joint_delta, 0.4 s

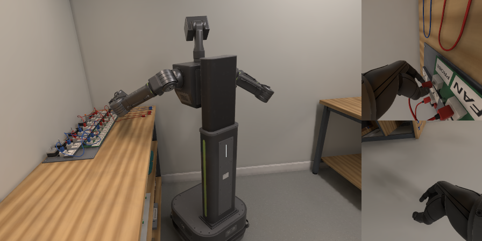R joints -49 38 61 133 68 -48 -58, 345 -496 138, 51 -52 -68, 78 61 12, 17, tips 13 19 104, 13 60 105, 5 36 62, -8 34 55, -18 33 50. L joints 47 48 -50 84 16 -50 -6, 669 378 61, 39 66 -64, -86 51 0, 3, tips 14 -28 104, 13 -52 105, 6 -37 56, -8 -34 50, -18 -34 45. Torso joints 686. Base. Camera -917 776 526, 78 -51 -36, -56 -83 -6

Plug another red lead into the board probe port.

R500500500500500500500499t500500500i500500500m500500500r500500500l501500499 L497513495499524534477497t500497499i501504499m500500500r500500500l500500500 B500500500
